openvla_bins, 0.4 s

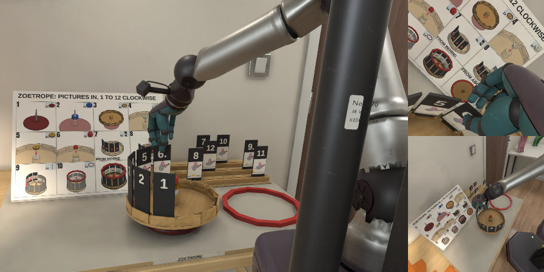R -117 23 955, -8 95 31, -53 -30 79, 17, tips 15 30 125, 21 63 125, 4 62 125, -13 63 121, -28 65 109. Base. Camera 460, 8 -96 -26

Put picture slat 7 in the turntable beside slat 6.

147 92 167 126 130 128 47 128 128 128 128 128 128 128 128 128 128 128 128 128 128 128 128 128 128
